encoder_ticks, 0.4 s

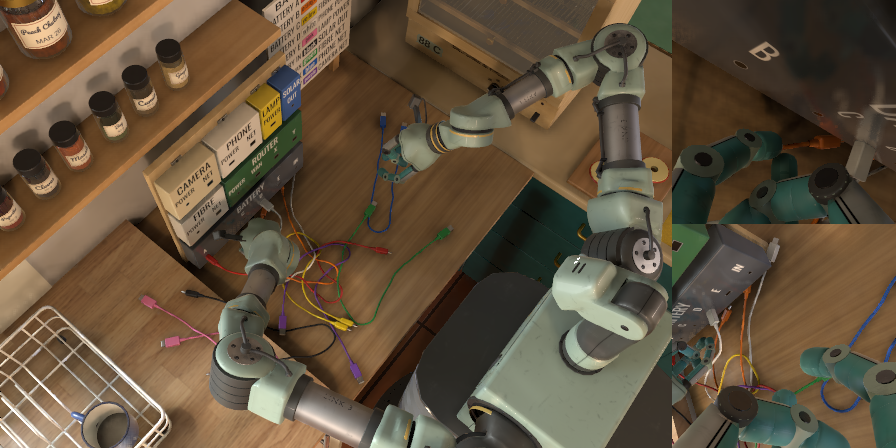R joints 117 56 -124 128 -136 54 47, 521 -209 169, 58 27 -77, -69 -33 -64, 31, tips 0 28 103, 18 10 147, -18 11 147. L joints 91 21 -118 86 -138 42 54, 666 42 33, 57 -29 -77, 69 -35 63, 16, tips 0 -27 100, 9 -5 146, -9 -5 147. Torso joints 385. Base. Camera 148 435 1333, 27 -36 -89, -77 -64 2
3375,2687,639,3508,502,2666,2578,31,0,28,103,18,10,147,-18,11,147,3088,2282,705,3024,481,2529,2661,16,0,-27,100,9,-5,146,-9,-5,147,385,0,0,2048

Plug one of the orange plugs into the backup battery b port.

3376,2687,639,3508,504,2666,2577,31,0,28,102,18,10,146,-17,11,147,3061,2281,708,3009,451,2513,2675,16,0,-27,99,8,-5,146,-9,-5,147,385,0,0,2048
